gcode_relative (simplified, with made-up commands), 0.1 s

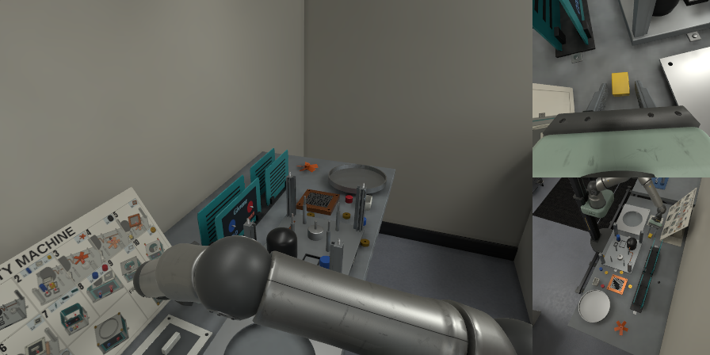R 635 -140 19, -11 -69 -71, -99 15 1, 49. Base. Camera 190 388 671, 41 -80 -44, -90 -43 -5

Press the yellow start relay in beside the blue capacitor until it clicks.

G91 G1 X0.0 Y0.0 Z0.0 A0.0 B0.0 C0.0 S8.8
